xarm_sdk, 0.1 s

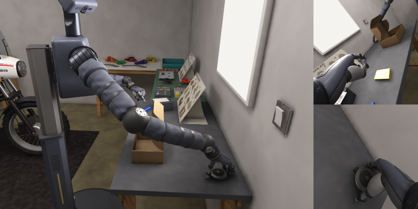R 576 -512 817, 0 0 -100, 99 10 0, 96, tips 15 -10 123, 21 103 125, 4 104 125, -12 105 122, -28 103 103. L 468 247 905, 17 -46 -87, -30 81 -50, 0, tips 33 -79 95, 29 -110 121, 5 -40 64, -10 -38 58, -22 -37 55. Base. Camera -19 -1171 1487, 37 85 -37, 92 -39 2
right.set_servo_cartesian([576.0, -511.9, 816.9, -179.8, 0.0, 95.8])
right.set_gripper_position(850)
right.move_thumb(15.1, -10.2, 123.3)
right.move_index(21.4, 102.5, 125.3)
right.move_middle(4.0, 104.1, 125.4)
right.move_ring(-12.4, 104.9, 121.7)
right.move_little(-28.2, 103.5, 102.8)
left.set_servo_cartesian([467.7, 247.0, 904.5, -150.3, 0.1, -159.5])
left.set_gripper_position(0)
left.move_thumb(33.2, -78.6, 94.6)
left.move_index(29.0, -110.3, 121.0)
left.move_middle(5.3, -40.3, 63.9)
left.move_ring(-9.7, -37.9, 58.4)
left.move_little(-22.1, -37.4, 54.5)
base.move(0.0, 0.0, 0.0)

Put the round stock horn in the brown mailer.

right.set_servo_cartesian([575.8, -512.0, 816.8, -179.8, 0.1, 95.8])
right.set_gripper_position(849)
right.move_thumb(15.1, -4.2, 123.8)
right.move_index(21.4, 99.9, 125.0)
right.move_middle(4.0, 100.1, 125.4)
right.move_ring(-12.4, 101.0, 121.7)
right.move_little(-28.2, 100.5, 104.4)
left.set_servo_cartesian([467.4, 247.1, 904.6, -150.3, 0.1, -159.6])
left.move_thumb(33.3, -78.6, 94.6)
left.move_index(29.1, -110.1, 121.1)
left.move_middle(5.4, -40.3, 64.5)
left.move_ring(-9.7, -37.4, 59.1)
left.move_little(-21.9, -37.7, 54.8)
base.move(-0.1, 0.0, 0.0)
